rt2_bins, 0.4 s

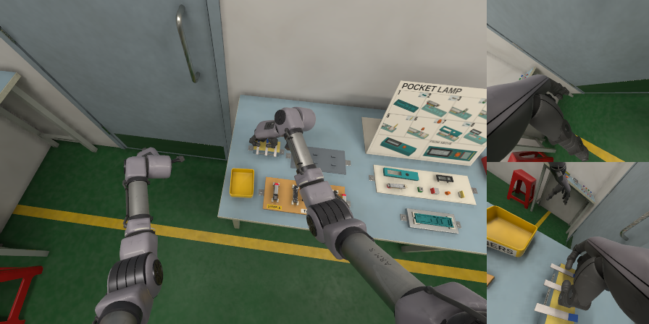R 600 -215 880, -1 1 -100, 55 83 0, 11, tips 15 27 108, 22 63 110, 5 43 74, -11 40 67, -27 37 60. L 664 219 834, 3 20 -98, -93 -34 -10, 96, tips 15 12 123, 26 -105 124, 5 -106 125, -16 -106 122, -40 -102 103. Base. Camera 218 -17 1644, 40 -12 -91, -29 -96 0

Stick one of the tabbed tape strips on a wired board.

0 141 137 128 128 128 126 237 128 129 128 128 126 128 128 128 128 128 128 127 128 128 127 128 128 128 128 128 128 0 128 128 128 128 128 128 128 128 128 128 128 128 128 128 128 128 128 128
